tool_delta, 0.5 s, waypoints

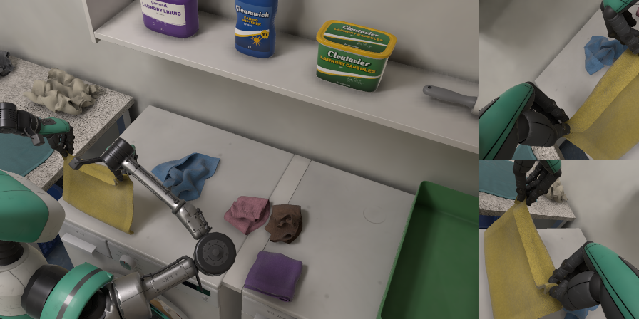R -332 1025 917, -2 100 4, -27 -5 96, 0, tips 14 36 124, 22 51 126, 2 50 125, -13 48 122, -28 49 109. L -498 1016 1000, 3 100 2, -68 4 -74, 0, tips 17 -39 125, 22 -54 127, 4 -49 126, -13 -47 122, -27 -49 109. Base. Camera 2066, 0 72 69, 100 0 0

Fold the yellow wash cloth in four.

R461541528500500506500t507540478i496477488m503489494r500500500l500500500 L484446527501500500500t503459477i497525488m500512493r500499500l500500500 B500500500
